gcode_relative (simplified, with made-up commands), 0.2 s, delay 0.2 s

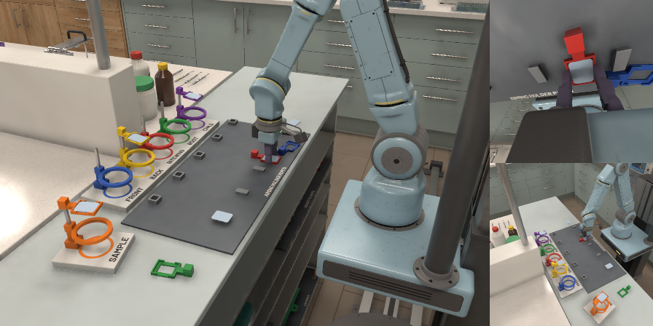R 377 -3 922, 0 1 -100, 0 -100 -1, 31. Camera 20 972 1529, 34 -79 -51, -92 -39 -2

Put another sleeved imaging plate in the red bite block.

G91 G1 X0.0 Y0.2 Z0.0 A-0.1 B0.1 C0.0 S35.6
